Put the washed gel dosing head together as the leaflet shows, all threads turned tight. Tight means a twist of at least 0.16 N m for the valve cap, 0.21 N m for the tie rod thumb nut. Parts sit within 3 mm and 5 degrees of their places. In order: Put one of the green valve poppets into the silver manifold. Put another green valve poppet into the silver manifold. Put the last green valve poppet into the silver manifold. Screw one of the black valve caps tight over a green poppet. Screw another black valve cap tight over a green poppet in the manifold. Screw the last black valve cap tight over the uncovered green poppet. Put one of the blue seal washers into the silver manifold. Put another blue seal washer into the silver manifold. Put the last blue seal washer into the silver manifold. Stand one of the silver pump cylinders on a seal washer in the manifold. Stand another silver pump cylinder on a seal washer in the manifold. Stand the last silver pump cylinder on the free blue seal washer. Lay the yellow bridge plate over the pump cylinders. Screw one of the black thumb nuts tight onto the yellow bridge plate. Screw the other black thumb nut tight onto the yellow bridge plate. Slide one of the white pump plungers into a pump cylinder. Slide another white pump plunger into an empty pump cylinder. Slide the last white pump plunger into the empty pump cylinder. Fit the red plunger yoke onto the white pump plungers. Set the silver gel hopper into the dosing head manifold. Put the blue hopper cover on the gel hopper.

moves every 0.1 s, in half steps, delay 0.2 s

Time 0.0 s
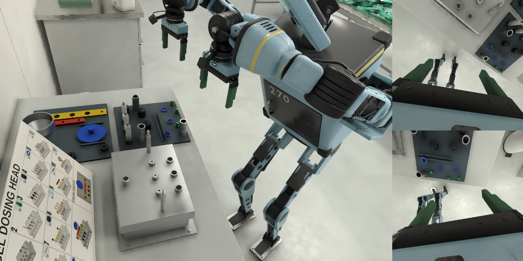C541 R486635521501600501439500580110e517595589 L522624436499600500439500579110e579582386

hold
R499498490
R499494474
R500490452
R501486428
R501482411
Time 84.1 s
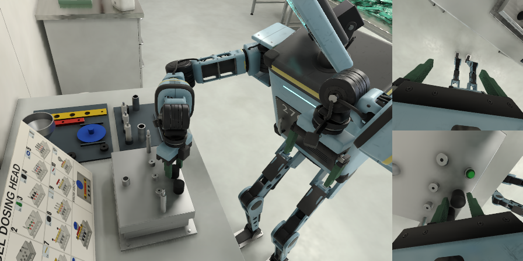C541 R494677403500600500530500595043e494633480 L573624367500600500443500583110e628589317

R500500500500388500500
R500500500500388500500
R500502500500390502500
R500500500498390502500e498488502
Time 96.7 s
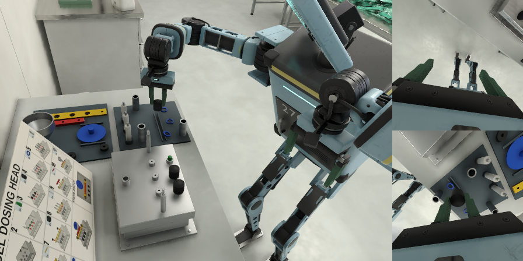C541 R478661465500600501400500506033e501619538 L573624368500600500444500583110e628589317

R532498395500464500500e465496409
R524500392500464500500e469498399
R520502390498464500500e475500394
R520508392498464500500e483504397
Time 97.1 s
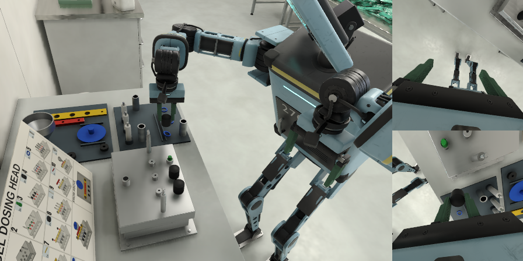C541 R486661442500600501402500479033e493618518 L573624368500600500444500583110e628589317

R519512396498466500500e490504402
R514528421500474500500
R509536449500484502500
R503536476
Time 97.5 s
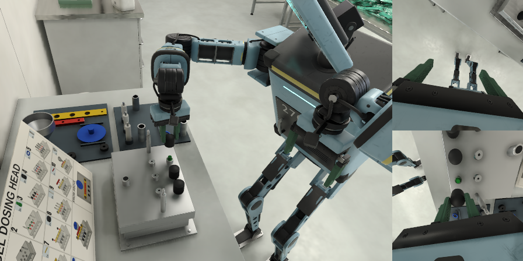C541 R490664421500600501410501456033e491620498 L573624367500600500444500583110e628589317

R501526492498498500500
R500516500
R500510502
hold
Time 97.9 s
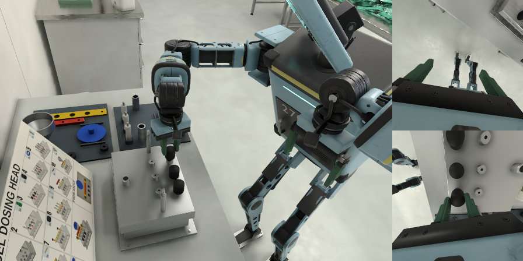C541 R490670418500600500412500453033e491623495 L573624368500600500444500583110e628589317

hold
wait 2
R500502502
R500506502
R500510500
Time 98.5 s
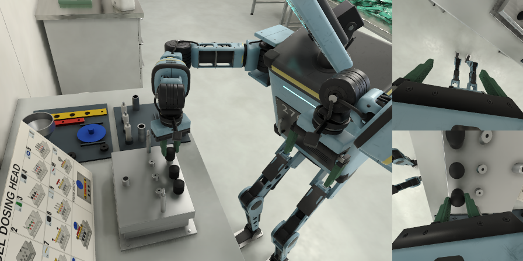C541 R490671418500600500412500453033e491623495 L573624367500600500443500583110e628589317

R500510500
R500510500
R500510500
R500510500
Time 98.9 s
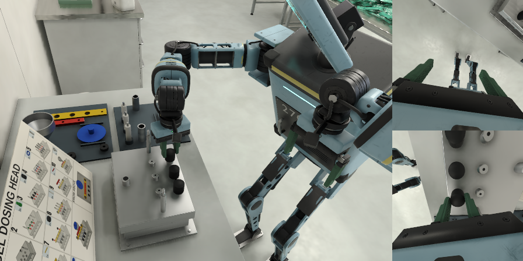C541 R490673418500600500412500453033e491624495 L573624367500600500443500583110e628589317

R500510500
R500510500
R500508500
R500506500
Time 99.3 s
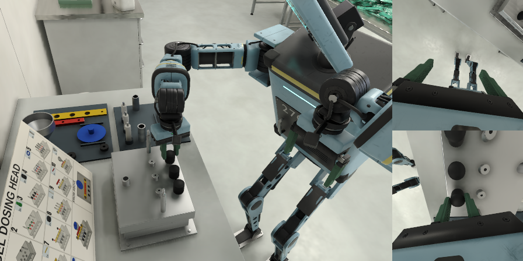C541 R490675418501600500412500453033e491625495 L573624368500600500443500583110e628589317

hold
hold
R500506500500546500500
R500506500500594500500e500500498
R500506500500612500500
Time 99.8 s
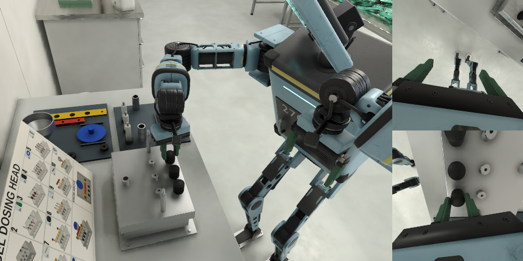C541 R490675418500600500404500474033e491625495 L573624368500600500444500583110e628589317

R500506500500612498500
R500506500502614498500
R500506500502614498500
R500506500500614498500e500504500
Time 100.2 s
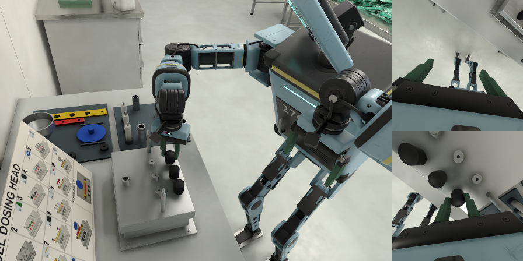C541 R490675418499600500410499544033e491626495 L573624368500600500444500583110e628589317

R498506500500614498500
R498506500500614498500
R498506500500614498500e502506502
R498506500500614498500
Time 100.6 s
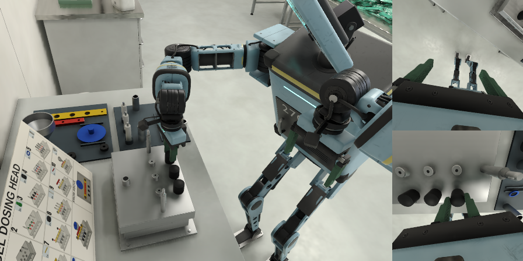C541 R490675418499600500472499596033e491627495 L573624368500600500443500582110e628589317

R498506502498614498500
R498506502500616498500
R498506502500616498500e500506502
R498506502500614498500
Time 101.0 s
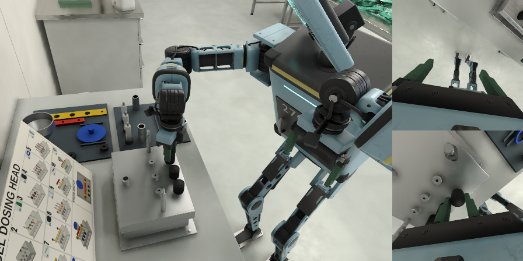C541 R490675418500600500561500579033e492629495 L573624367500600500444500583110e628589317

R498506502500600498511
R500506502500526498500
R500506502500444500500e500494500
R500500500500404500500
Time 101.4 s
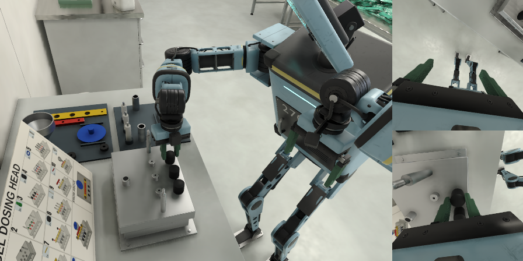C541 R490676418500600500587500549044e492630495 L573624367500600500443500583110e628589317

R500498500500394500500
R500500500500394500500
R500500500500394502500e498490502
R500500500500394502500
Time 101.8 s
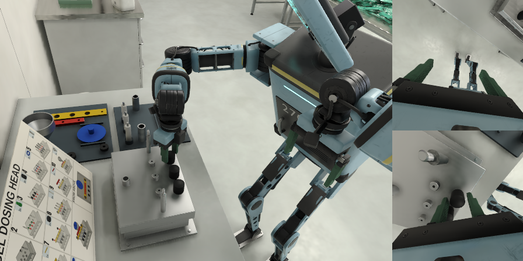C541 R490676418500600500537500593044e492629495 L573624367500600500444500583110e628589317

R500500500500394502500
R500498498498394500500
R500500500498392500500e500492502
R500500500500394502500
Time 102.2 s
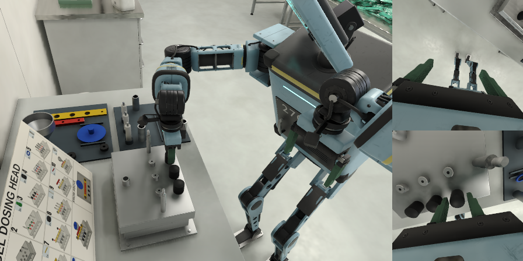C541 R490676418500600500451500587044e491628495 L573624367500600500443500582110e628589317

R500500500500396502500
R500502500500394502500
R500500500500394502500e498490498
R500500500500394502500
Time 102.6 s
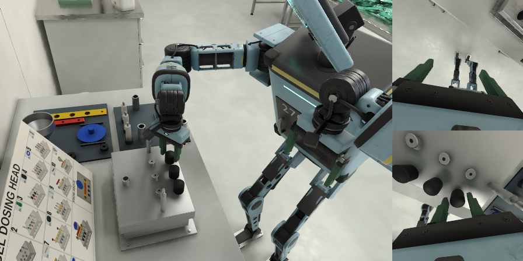C541 R490676418500600500404500528044e491627496 L573624367500600500444500583110e628589317

R500500500500394500500
R500500500500394500500
R500500500500394502500e500494500
R500500500500394502500
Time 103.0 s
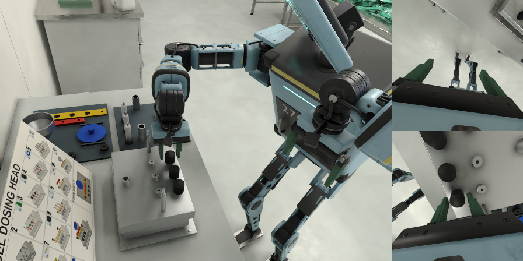C541 R490676418500600500408500460044e491626495 L573624367500600500443500582110e628589317

R500500500500394502500
R500502500500396500500
R500500500498396500500e499494504
R500498500498394502500
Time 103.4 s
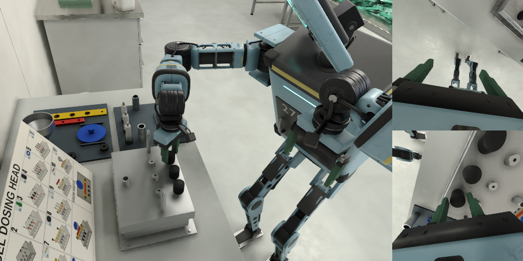C541 R490676418500600500463500407044e491625495 L573624368500600500444500583110e628589317

R500498500500394502500
R500500500500392502500
R500502500500394502500e500494502
R500500500500396502500
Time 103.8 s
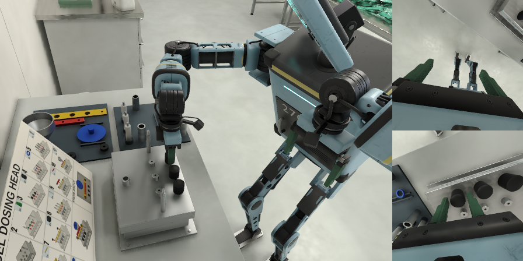C541 R490676418500600500540500408044e491624496 L573624368500600500443500583110e628589317

R500498500500410500480
R500500500500482500500
R500502500500560500500e500500502
R500500500500598498500
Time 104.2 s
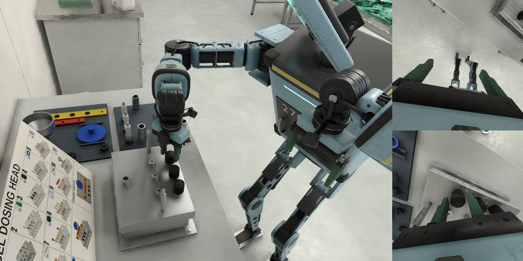C541 R490676418500600500580500441033e491624496 L573624367500600500443500583110e628589317

R500500500500606498500
R498500500500608498500e500500500
R498500500500606498500
R498500500500606498500
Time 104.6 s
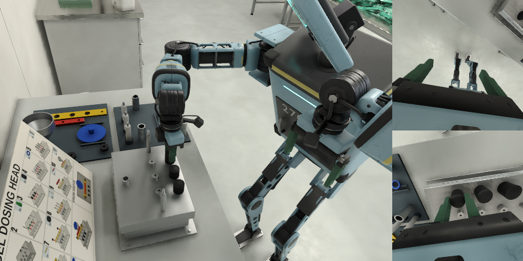C541 R490676418500600500518500402033e491624496 L573624367500600500443500583110e628589317

R498500500500606498500
R500500500500606498500e500500500
R500500502500606498500
R500500502500604498500
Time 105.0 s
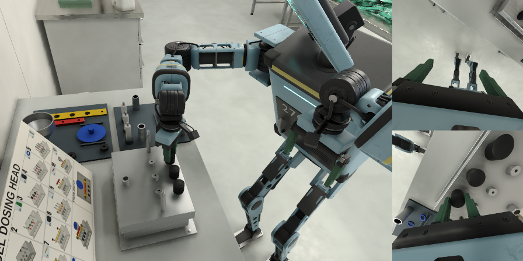C541 R490676418500600500443500418033e491625496 L573624368500600500443500583110e628589317

R500500502501606496500
R500500502501608496500e500502498
R500500502501608496500
R500500502501606496500
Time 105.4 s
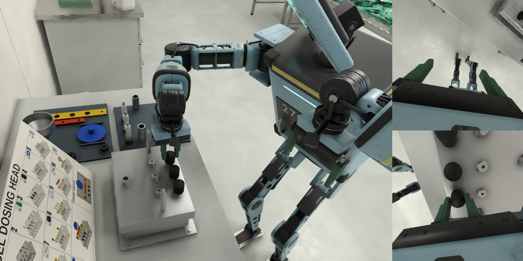C541 R490676418499600500402499482033e491626496 L573624367500600500443500583110e628589317

R500500502501606496500
R500500502501606496500e500502500
R500500502501606496500
R500500502499606496500
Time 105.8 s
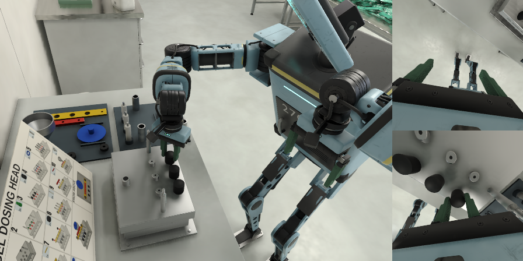C541 R490676418499600500424499564033e491627495 L573624367500600500444500583110e628589317

R500500502499606496500
R500500502499606496500e500502502
R500500500498606498500
R500500500498606498500
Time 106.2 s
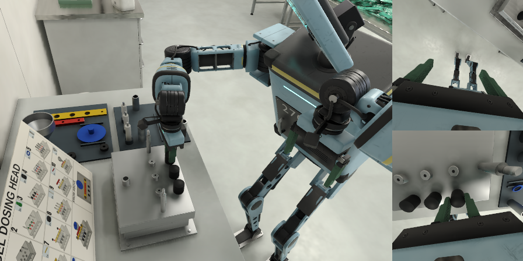C541 R490676418500600501482499598033e491628495 L573624367500600500443500583110e628589317

R500500502498606498500
R500500502500606498500e500502500
R500500502500606498500
R500500500500606498500
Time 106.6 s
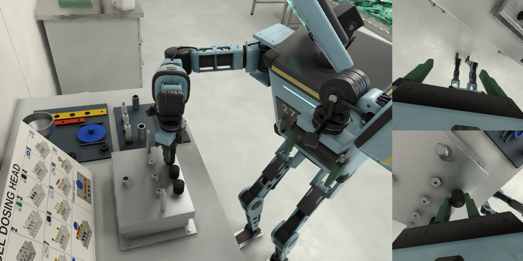C541 R490676418500600500557500582033e491629495 L573624367500600500443500583110e628589317

R500500500500598498500
R500500500500564498500
hold
hold
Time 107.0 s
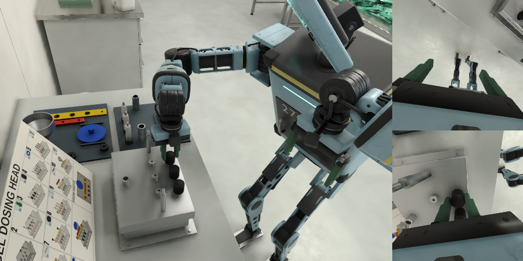C541 R490676418500600500596500529033e492630495 L573624368500600500444500583110e628589317

hold
R500500500500456500511e500492502
R500500500500412500500
R500500500500394500500
